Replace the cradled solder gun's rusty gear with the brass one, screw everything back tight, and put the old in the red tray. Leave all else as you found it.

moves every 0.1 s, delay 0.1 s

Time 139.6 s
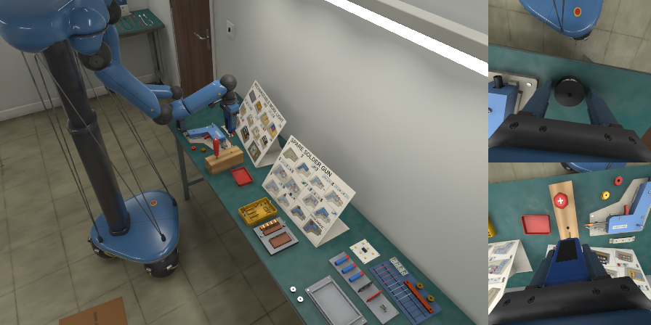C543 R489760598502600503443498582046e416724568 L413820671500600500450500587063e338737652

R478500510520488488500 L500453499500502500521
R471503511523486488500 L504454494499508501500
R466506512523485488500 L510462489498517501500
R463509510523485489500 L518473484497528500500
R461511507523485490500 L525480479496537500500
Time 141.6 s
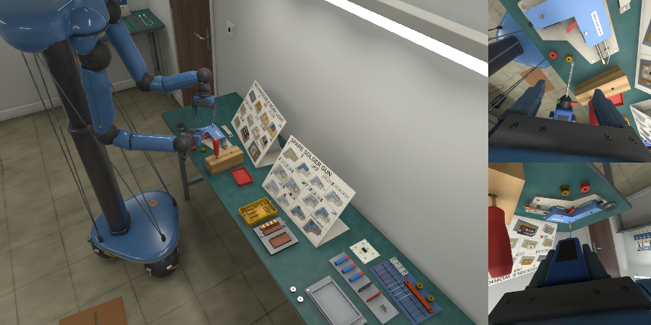C543 R448777599518546587402500521046e358737550 L453774622495597476598500480084e379734651

L492516473500500500500
L493520482
L493522489
L492515495
R500499500 L492506499
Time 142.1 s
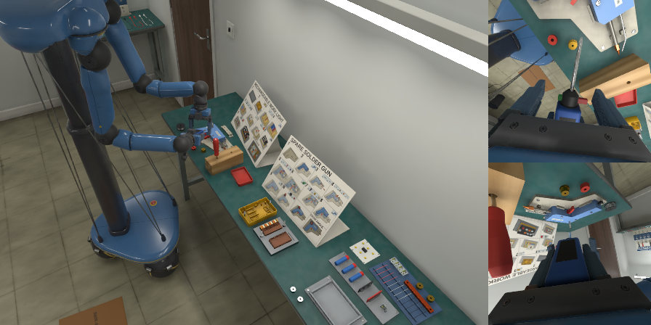C543 R448777599518546587402500521046e358737550 L449784610494597476598501479084e377734648

L492500501
L491499502
hold
hold
hold
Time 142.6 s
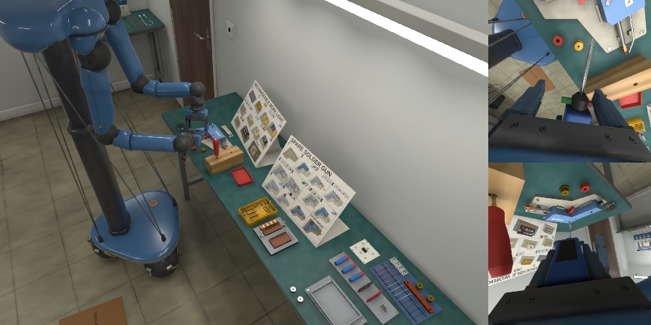C543 R448777599518546587402500521046e359737550 L446784610495597476598500480084e373735649

hold
hold
L507492502
L515483506
L516476518
L514474530
